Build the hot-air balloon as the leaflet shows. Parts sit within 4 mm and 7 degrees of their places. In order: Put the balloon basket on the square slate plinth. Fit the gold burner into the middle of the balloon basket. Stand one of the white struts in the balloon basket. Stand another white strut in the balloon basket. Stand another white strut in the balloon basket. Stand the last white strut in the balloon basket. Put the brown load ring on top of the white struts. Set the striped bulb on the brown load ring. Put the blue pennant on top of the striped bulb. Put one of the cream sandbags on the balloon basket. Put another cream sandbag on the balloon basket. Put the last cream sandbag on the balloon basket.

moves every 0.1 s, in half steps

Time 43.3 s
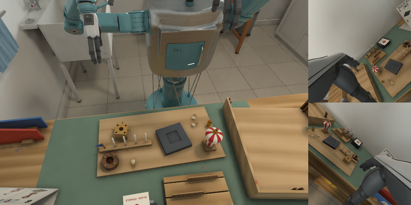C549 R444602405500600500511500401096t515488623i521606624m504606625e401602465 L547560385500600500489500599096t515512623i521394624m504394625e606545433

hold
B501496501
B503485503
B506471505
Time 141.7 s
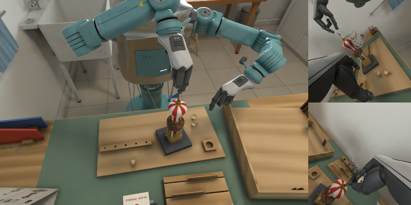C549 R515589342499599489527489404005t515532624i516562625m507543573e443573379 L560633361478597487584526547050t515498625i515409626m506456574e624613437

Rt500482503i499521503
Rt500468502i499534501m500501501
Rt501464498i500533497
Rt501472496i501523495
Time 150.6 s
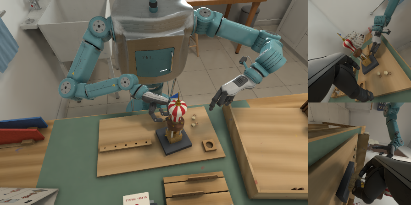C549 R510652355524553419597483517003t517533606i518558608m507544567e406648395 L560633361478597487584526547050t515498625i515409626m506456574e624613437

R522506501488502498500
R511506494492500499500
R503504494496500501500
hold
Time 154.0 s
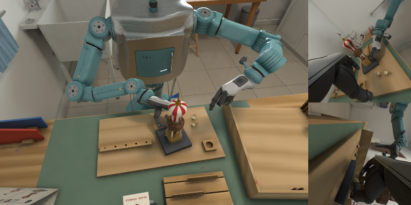C549 R514654350521547415597483515014t517526606i517567608m507544574e411651396 L560633361478597487584526547050t515498625i515409626m506456574e624613437

R491482525
R488478530504498503500
R489482526511494507500
R495498509517488510500
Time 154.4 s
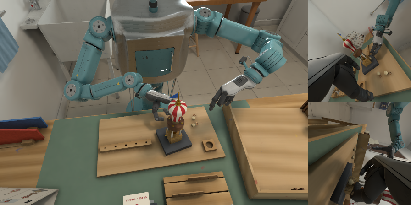C549 R512650356522551417597485517014t517526606i517567608m507544574e410649395 L560633361478597487584526547050t515498625i515409626m506456574e624613437

R501518492522486511500
R504524481524486511500
R506522481519486510500
R504516483515488510500
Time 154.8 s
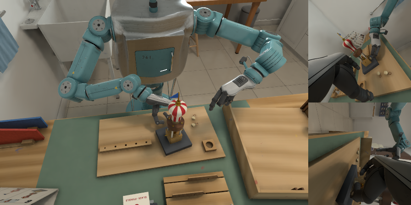C549 R513655354526565428596490525014t517526606i517567608m507544574e408641389 L560633361478597487584526547050t515498625i515409626m506456574e624613437

R504512485513492508500
R503508490509494505500
R501506496504496503500
hold
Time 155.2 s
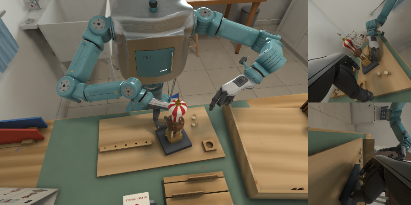C549 R513657352526570434595492529014t517526606i517567608m507544574e409638387 L560633361478597487584526547050t515498625i515409626m506456574e624613437

R502500500502500500500
hold
hold
Rt500503500i500497499
Rt501505501i501495500
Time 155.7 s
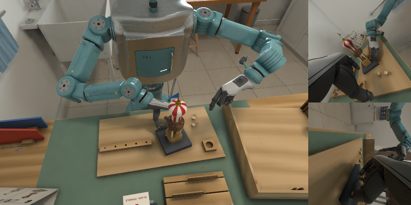C549 R513657352526571434595492529013t517527606i517567608m507544574e409638387 L560633361478597487584526547050t515498625i515409626m506456574e624613437

Rt501504500i501495500
Rt500503500i500495500
Rt500502500i500495500
Rt500502500i501495500
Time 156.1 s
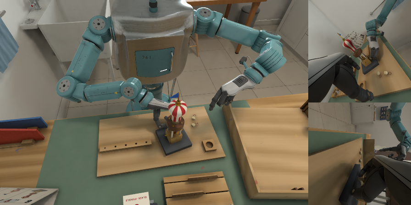C549 R513657352526571434595492529005t518532606i518560608m507544574e409638387 L560633361478597487584526547050t515498625i515409626m506456574e624613437

Rt500502500i501495500
Rt500503500i501495500
Rt500503500i500495500
Rt500504500i500495500
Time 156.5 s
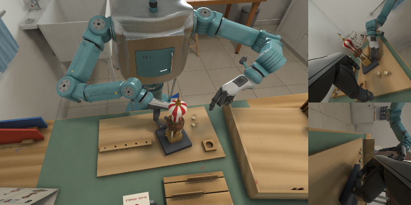C549 R513657352526571434595492529000t518535607i519554608m507544574e409638387 L560633361478597487584526547050t515498625i515409626m506456574e624613437

hold
Rt500503500
R500500498t500503500
R501496494t500504500e499490494
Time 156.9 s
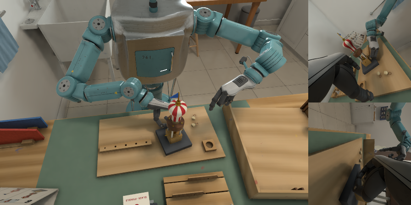C549 R513657352526571434595492529000t518538607i519551608m507544574e409638387 L560633361478597487584526547050t515498625i515409626m506456574e624613437

R503494490t500505499
R505494489t500502498i500498498
R505494491i501497498m500500497
R503496494
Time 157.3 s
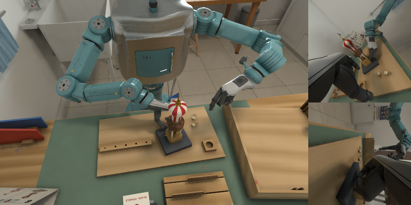C549 R514656349526571434595492529000t517540606i519551608m507544573e410636385 L560633361478597487584526547050t515498625i515409626m506456574e624613437

R503498494t500502499m500500497
R501502496m500500497
Rt501505498i501496497
R500506498t501510495i501491494m500500498
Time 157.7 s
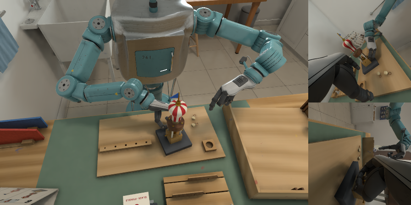C549 R514656349526571434595492529000t517540606i520551608m507544569e411635385 L560633361478597487584526547050t515498625i515409626m506456574e624613437

Rt502512493i502489492m500500497
R500508500t502513492i502488491m500500497
R500510500t503515491i502486490m500500497
R500506500t503513492i503487491m500500497
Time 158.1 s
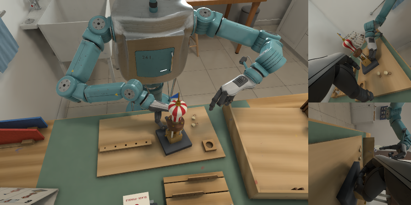C549 R514657349526571434595492529000t517541605i519550607m507544566e411636385 L560633361478597487584526547050t515498625i515409626m506456574e624613437

R498504502t503514492
R497504504t502510494i502490493m500501498
R497500508t502508496i502492495m500501498
R496496513t502510495i502491494
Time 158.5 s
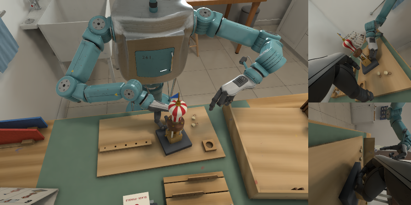C549 R514658350526571434595492529000t517541605i519550607m507545563e410637386 L560633361478597487584526547050t515498625i515409626m506456574e624613437

R496494515t503512493i503489492
R497496510t503513492i503487491
Rt503515491i503486490
Rt504516489i504485488
Rt503513492i503488491m500501498
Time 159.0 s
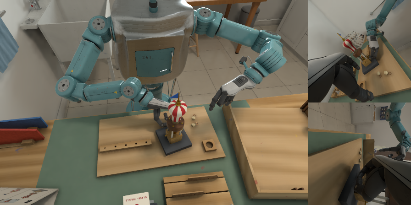C549 R513657352526571434595492529000t517541605i519550607m507545562e409637386 L560633361478597487584526547050t515498625i515409626m506456574e624613437

R498498500t502510494i502491493m500500498 L500498498
R495490509500504500500t501504497i501497496m500499501 L501488494500506502500
R494480517502510502500t501492499i500510499m500498508 L504480483500514502500
R495476523508520501500t500485501i498518501m499499512 L509484464500522500500
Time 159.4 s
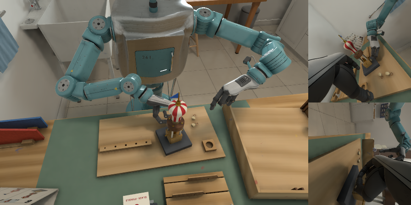C549 R512654354522572434597492524000t517538604i519555606m507543566e409637386 L561630359476596489587526542050t515498625i515409626m506456574e622613434

R499474522512530500500t500485503i498517502 L515494446500528498500
R511480519512536500500t500490502m500500506 L515500442500530500500
R522482513512538498500t500496500i499503500m500500503 L511502448498526500500
R531490508512536498500t500499500 L511508460498520500500
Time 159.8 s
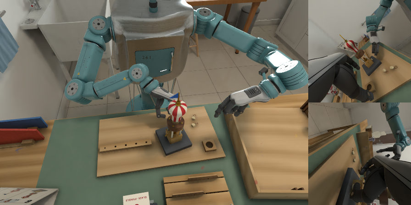C549 R514650358506578437600490497016t517525606i517569608m506543574e419639384 L564630348474596494594527523050t515498625i515409626m506456574e613613420

R536496501512536498500i500499500 L507512473500516500500
R540502497514536496500t500501500i500499500 L504514485500510498500
R540502497511536494500 L501512494500506498500
R540500497511536494500t500501500i500499500
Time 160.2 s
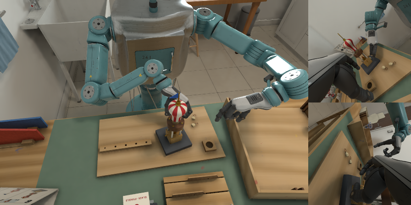C549 R522651358492583445595489470015t517526606i517568608m506543574e435641383 L564633345474596496595526516050t515498625i515409626m506456574e608612415

R538500495511536494500
R538500495509536493500
R538502497509536493500
R538502497509536493500
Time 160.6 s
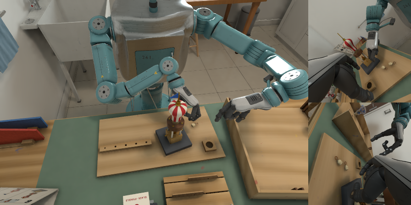C549 R530651357483588456583488445014t517526606i517568608m506543574e451641384 L564633345474597496595526516050t515498625i515409626m506456574e608612414

R538504495509536491500e557482505
R536510495509536489500e544468496
R530516496507536489500e538466495 L500500500
R522522497505534491500e530476498
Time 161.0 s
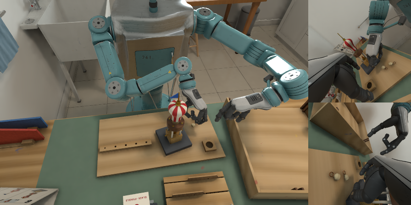C549 R536654357479592466564487424014t517526606i517568608m506543574e461636385 L564633345474597496595526516050t515498625i515409626m506456574e608612415

R514524498505530491500e522484501
R508522499505524491500e512492502
R502518500503518494500e508496501
R500514500501512496500e504496499
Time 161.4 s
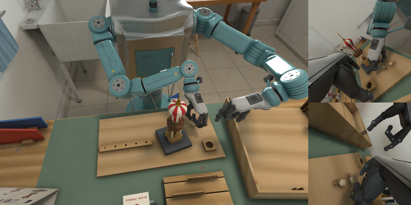C549 R538658357479594473550486414014t517526606i517568608m506543574e465634385 L564633345474597496595526516050t515498625i515409626m506456574e608612415

R500508498501508496500e500494498
Re500494498
hold
hold
R500500500
